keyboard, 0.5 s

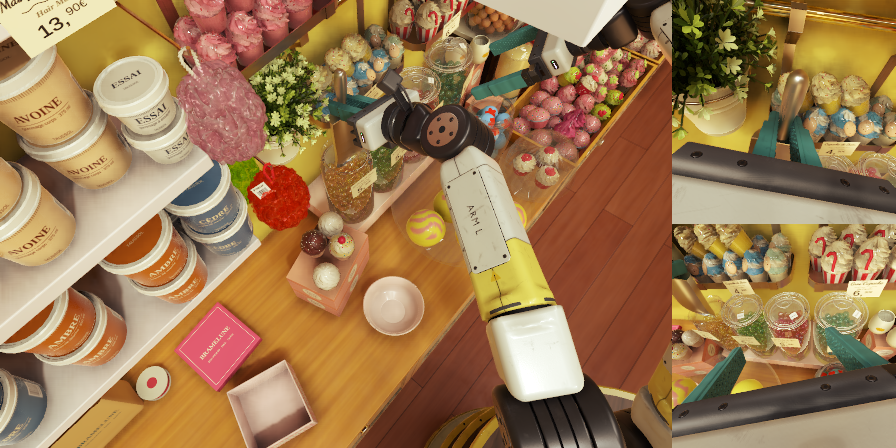R 230 576 609, -68 67 31, 41 0 91, 110. L -43 555 527, -62 41 67, 76 9 65, 17. Camera 934, -8 88 46, 100 9 0

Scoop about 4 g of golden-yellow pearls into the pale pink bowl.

L> d22 f5 w8 k5 e6 j13 x16
